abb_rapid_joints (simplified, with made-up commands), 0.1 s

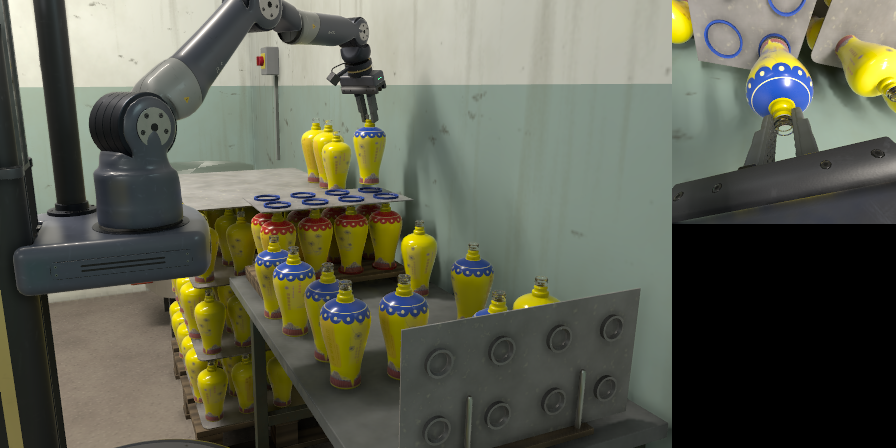R joints -31 58 32 0 69 0, 667 367 420, 31 18 -93, -51 86 0, 20. Torso joints 472. Base. Camera 25 -1059 504, 35 91 -23, 93 -36 -1
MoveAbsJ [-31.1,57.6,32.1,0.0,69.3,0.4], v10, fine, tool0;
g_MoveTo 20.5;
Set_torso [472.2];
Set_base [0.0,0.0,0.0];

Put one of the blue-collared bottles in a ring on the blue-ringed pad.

MoveAbsJ [-31.2,58.2,31.5,0.0,69.2,0.4], v50, fine, tool0;
g_MoveTo 0.1;
Set_base [0.0,0.1,0.0];
